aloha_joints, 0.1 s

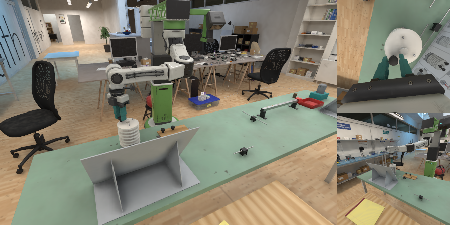R joints 3 80 89 81 -80 -89 -39, 698 -390 195, 1 -1 -100, 72 70 0, 31. Torso joints 509. Base. Camera 1511 -353 616, -86 23 -45, 26 97 0
[0.056, 1.403, 1.552, 1.421, -1.395, -1.555, -0.677, 0.33, 0.509, 0.000, 0.000, 0.000]

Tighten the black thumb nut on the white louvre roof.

[0.060, 1.392, 1.538, 1.418, -1.379, -1.572, -1.165, 0.33, 0.509, 0.000, 0.000, 0.000]
